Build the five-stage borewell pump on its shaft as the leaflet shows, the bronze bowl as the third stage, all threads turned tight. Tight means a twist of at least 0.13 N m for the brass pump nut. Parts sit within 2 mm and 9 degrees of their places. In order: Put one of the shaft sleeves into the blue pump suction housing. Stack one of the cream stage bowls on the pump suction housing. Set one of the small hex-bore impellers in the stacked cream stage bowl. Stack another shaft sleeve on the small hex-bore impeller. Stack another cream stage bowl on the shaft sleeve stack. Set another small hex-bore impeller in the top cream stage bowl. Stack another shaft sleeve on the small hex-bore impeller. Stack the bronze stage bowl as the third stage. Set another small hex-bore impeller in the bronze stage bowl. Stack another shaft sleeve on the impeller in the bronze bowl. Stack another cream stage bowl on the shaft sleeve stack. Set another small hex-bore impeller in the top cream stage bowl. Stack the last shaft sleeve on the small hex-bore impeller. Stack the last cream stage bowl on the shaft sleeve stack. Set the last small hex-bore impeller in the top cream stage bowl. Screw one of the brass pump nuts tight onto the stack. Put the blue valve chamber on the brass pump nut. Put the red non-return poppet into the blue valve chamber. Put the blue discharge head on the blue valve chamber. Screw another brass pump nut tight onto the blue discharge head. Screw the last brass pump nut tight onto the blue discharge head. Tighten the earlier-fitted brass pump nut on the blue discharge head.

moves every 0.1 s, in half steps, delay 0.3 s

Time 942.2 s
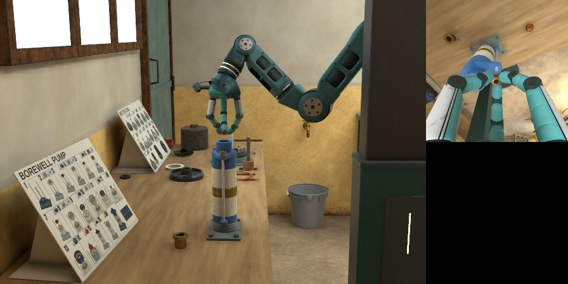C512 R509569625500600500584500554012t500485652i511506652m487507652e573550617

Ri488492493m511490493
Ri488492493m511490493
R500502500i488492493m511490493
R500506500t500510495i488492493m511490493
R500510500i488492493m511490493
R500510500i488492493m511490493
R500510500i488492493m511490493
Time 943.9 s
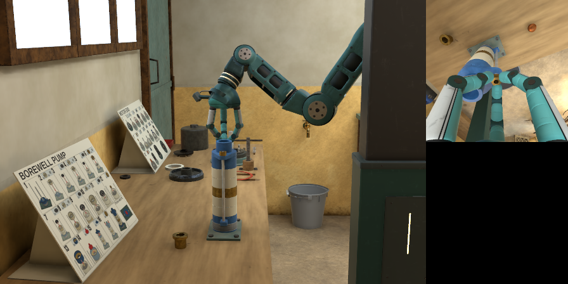C512 R509575625500600500584500554012t500485652i511506652m487507652e576552616

R500506500i488492493m511490493
Ri488492493m511490493
Ri488492492m511490493
Ri488492492m511490493
Rt500509496i489492494m510491494
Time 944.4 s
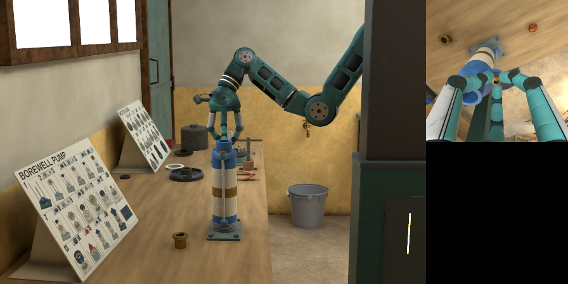C512 R509577625500600500584500554012t500485651i511506652m487507652e577553615

Rt500504499i495496498m505496498
R500502500t500499500i500500501m499500500
R500502500500498500500i501500500
R499504501497494500500t500498500i501501500m499501500
R497504503494492500500t500498499i502501499m498501499
R494500503493490501500t500496500i503502500m497502500
R493498504492488503500t500490500i510506500m491505500
R492498503490488501500t500487501i513508500m486508500
R490498504490486501500m487508500
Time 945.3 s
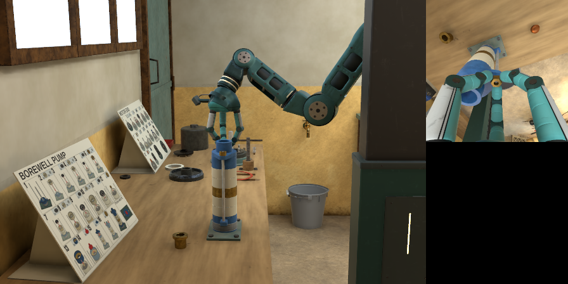C512 R508578625500600497582502558018t500482652i513508652m484509652e577553616

R487500504490486501500m494504500
R479500499494490500500m499500500
R469500486m502499500
R466500483m502499500
R469498492m505497499
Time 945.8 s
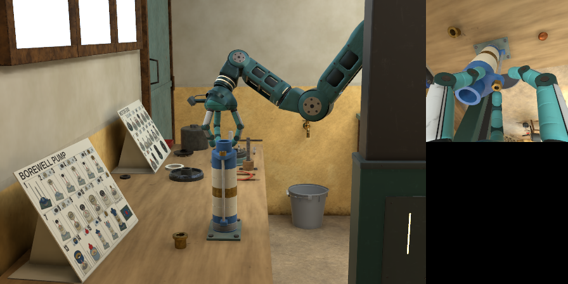C512 R505577626499599488574509567047t500469652i526515652m471517652e574550620

R477498506500500503500
R490500521
R503502528m501500500
R514500534
R524504532
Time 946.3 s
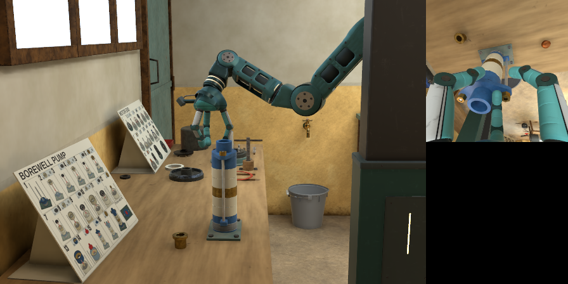C512 R498577624499599488573509568046t500469652i527515652m473516652e569546620

R528506528m493504502
R530506513m492505503
R527502493
R514500477m499501500
R496500470
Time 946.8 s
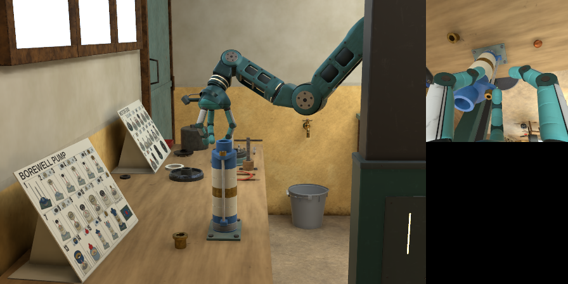C512 R502577632499599488573509568044t500469652i527515652m475515652e570546624

R484500470m502499499
R480500472
R474500478m506496499
R470500490m508496499
R476500507m508495498
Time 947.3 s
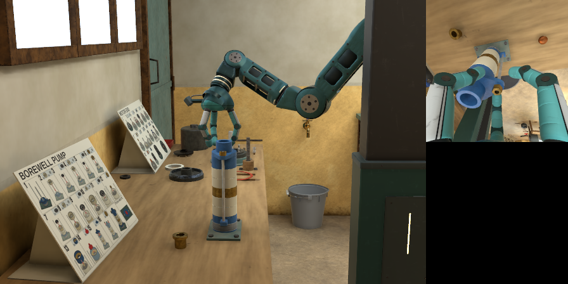C512 R503577625499599488573509568050t500469652i527515652m467519653e572548621

R489500520m504498499
R503500528m501500500
R517500534m498501501
R524502532m495503502
R528504528m492505502
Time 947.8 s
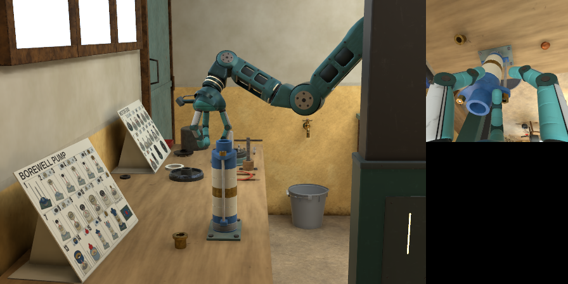C512 R497577625499599488573509568043t500469652i527515652m477513651e568546621

R528504511m490506503
R525502491m494504501
R513502479m499501500
R494500472m501499500
R484500470m502499500
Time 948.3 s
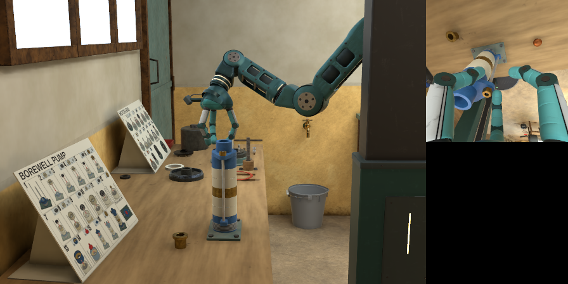C512 R503577631498599488573509568047t500469652i527515652m472516653e571547624

R480500472
R474500478m506496498
R470500490m508496498
R477500506m508495498
R489500520m504498499
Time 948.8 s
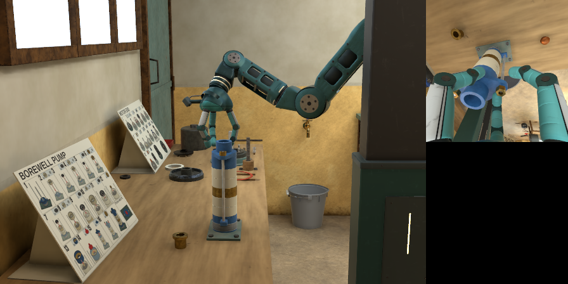C512 R502578624499599488573509568050t500469652i527515652m468519654e572548620

R503500528m501500500
R516500535m499501500
R524502535m495503502
R528504528m492505503
R528504511m490506503
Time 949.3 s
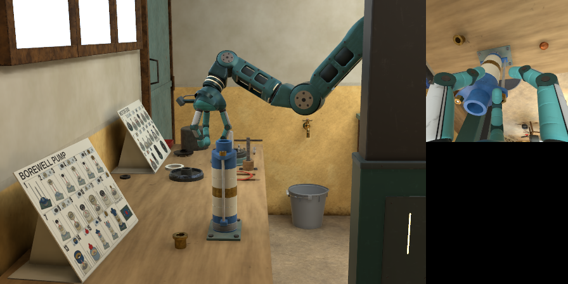C512 R498577627499599488573509568041t500469652i527515652m479512650e568546621

R525502491m494503502
R521500476m499501500
R517500466m501499500
R510500473
R504500490
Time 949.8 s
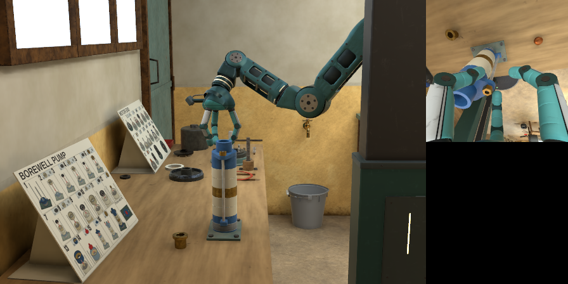C512 R505578630498599488573509568047t500469652i527515652m471517653e573548623

hold
hold
R490500501
R480498503
R476498493
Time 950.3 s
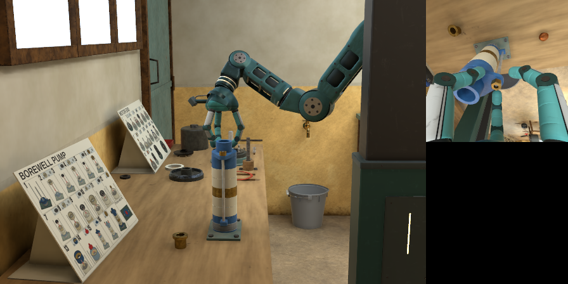C512 R507578626499599488573509568046t500469652i527515652m472516653e575550620

R473500482m502499499
R470500485m505497498
R473500496
R483500511m505497498
R494500523m501499500
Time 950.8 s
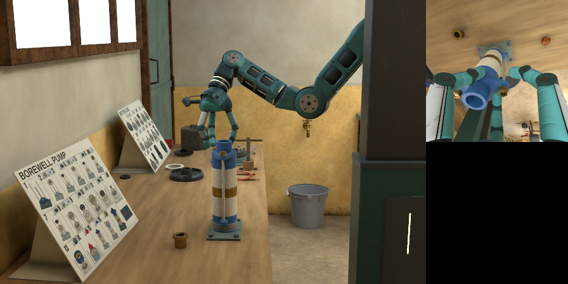C512 R501578623499599488573509568049t500469652i527515652m469518654e571548620

R507500530
R519502535m498501501
R527504532m495503502
R530506524m492505503
R528504505m491505503
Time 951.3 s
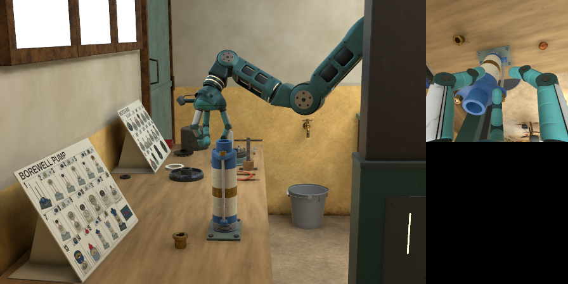C512 R498577626498599488573509568042t500469652i527515652m477513651e568546622

R523500489m495503501
R507500476m499500500
R491500469m502499500
R484500470
R479500473m505497499
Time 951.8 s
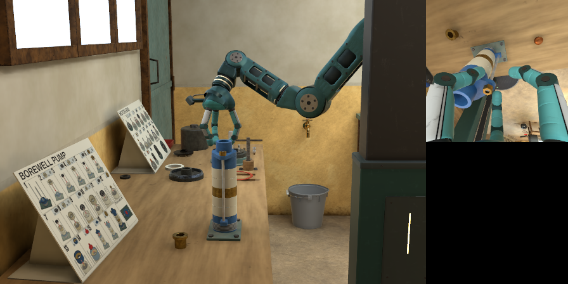C512 R505578630498599488573509568048t500469652i527515652m471517653e573548623

R473500482m507496498
R472500495m508495498
R480500511m508496498
R493500524m502499499
R507500530m499500500
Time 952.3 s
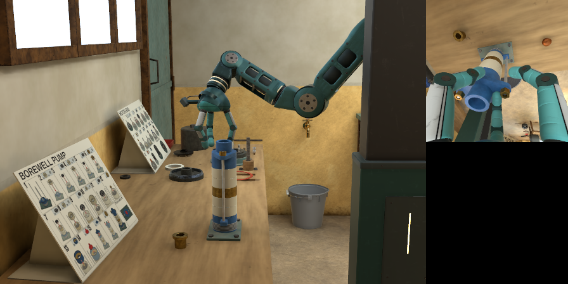C512 R500578623499599488573509568047t500469652i527515652m471517653e570548620

R520502534m496502501
R526504531m493504502
R528506522m491505503
R528504505m491505503
R523500489m496502501
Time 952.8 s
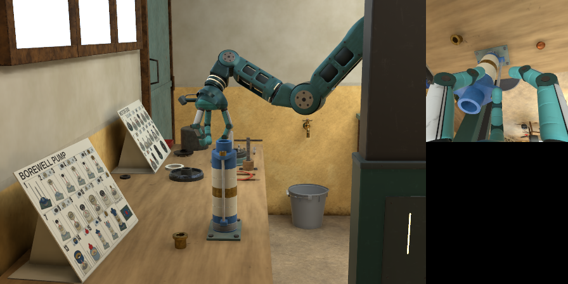C512 R499577629498599488573509568041t500469652i527515652m479512650e569546623

R507500476m501500500
R490500470
R483500472
R479500473m504498499
R472500480m507496498
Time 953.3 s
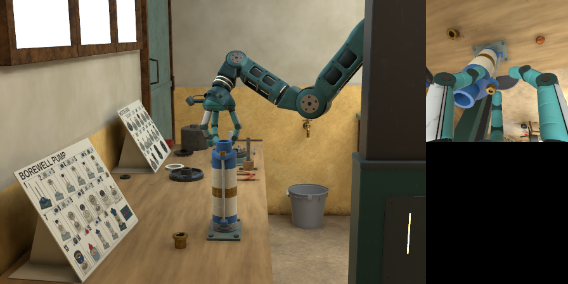C512 R504578628499599488573509568048t500469652i527515652m470517653e573549622

R470500493m508495498
R479500510m508495498
R492500523
R507500530m500500501
R519500535m498501501
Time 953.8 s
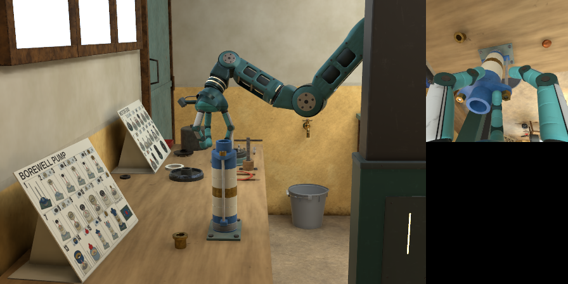C512 R498578623499599488573509568045t500469652i527515652m473515652e569547620

R526502534m494504502
R528504522m491505503
R528504505m491505503
R523500489m497502501
R507500476
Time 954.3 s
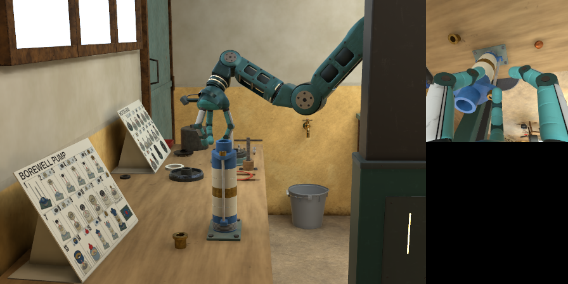C512 R501578631499599488573509568043t500469652i527515652m477513651e570546623

R490500470m501499499
R481500470
R477500472m504498499
R473500482m507496498
R470500493m508495498
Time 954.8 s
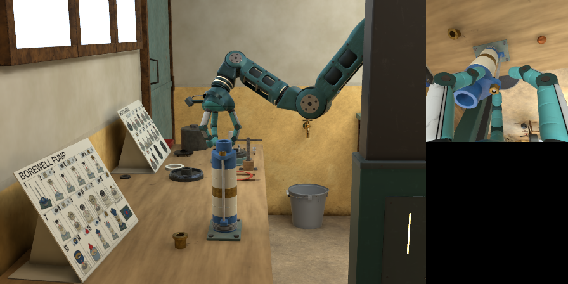C512 R504578627499599488573509568049t500469652i527515652m468518654e573549621

R479500510m508495498
R493500524m503498500
R509500531m499500500
R520502534m496502501
R526502531m493504502
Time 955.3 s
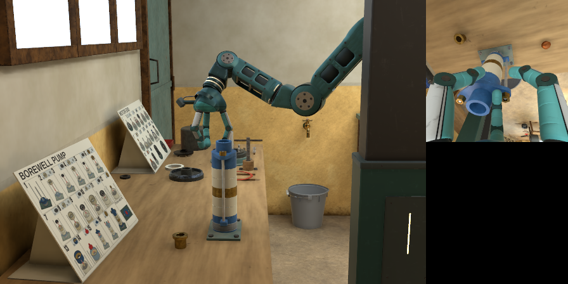C512 R498578624499599488573509568044t500469652i527515652m475514651e569546620

R527504521m491505503
R527504504m491505503
R524500487m496502501
R520500474m501500500
R515500467
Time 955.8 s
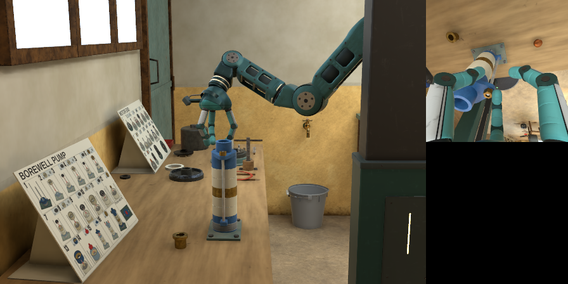C512 R502578632499599488573509568046t500469652i527515652m473516652e571547624

R508500477
hold
hold
hold
hold
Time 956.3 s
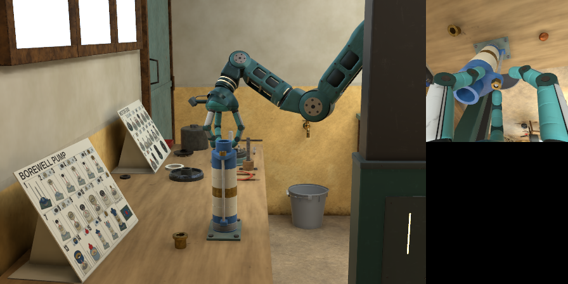C512 R507578626499599488573509568046t500469652i527515652m472516653e575550620

R490498501
R480498503
R476500493
R473500482
R470500485m504497499
